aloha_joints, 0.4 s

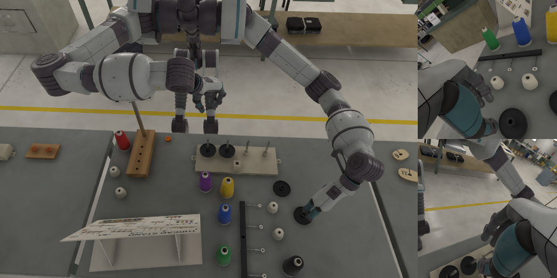R joints 124 28 -80 111 125 -74 -47, 502 102 1114, -1 0 -100, -64 77 1, 33, tips 21 31 153, 34 85 155, 9 84 155. L joints 73 56 -28 73 89 -75 -49, 793 520 877, 1 -1 -100, -66 75 -1, 32, tips 22 -32 154, 34 -84 155, 9 -84 155. Torso joints 413. Base. Camera 1183 134 1850, -58 -2 -81, -5 100 0
[1.268, 0.977, -0.494, 1.280, 1.545, -1.317, -0.852, 0.27, 0.022, -0.032, 0.154, 0.034, -0.084, 0.155, 0.009, -0.084, 0.155, 2.157, 0.481, -1.393, 1.933, 2.186, -1.292, -0.820, 0.28, 0.021, 0.031, 0.153, 0.034, 0.085, 0.155, 0.009, 0.084, 0.155, 0.413, 0.000, 0.000, 0.000]

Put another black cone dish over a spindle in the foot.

[1.264, 0.964, -0.498, 1.255, 1.543, -1.316, -0.894, 0.28, 0.022, -0.031, 0.154, 0.033, -0.085, 0.155, 0.009, -0.085, 0.155, 2.156, 0.481, -1.394, 1.933, 2.186, -1.292, -0.820, 0.28, 0.021, 0.031, 0.153, 0.034, 0.084, 0.155, 0.009, 0.085, 0.155, 0.413, 0.000, 0.000, 0.000]
